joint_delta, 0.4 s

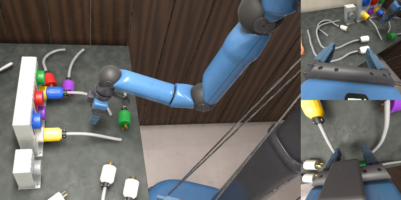R joints 27 1 98 2 -86 -9, 450 -396 898, 22 -8 -97, -30 -95 1, 68. L joints -8 -30 121 45 -47 120, 386 55 990, 61 -62 -50, -74 -67 -7, 94. Torso joints 802. Base. Camera 635 278 1909, -33 -53 -78, -93 34 16

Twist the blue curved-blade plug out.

R561637350520509419500 B500500500
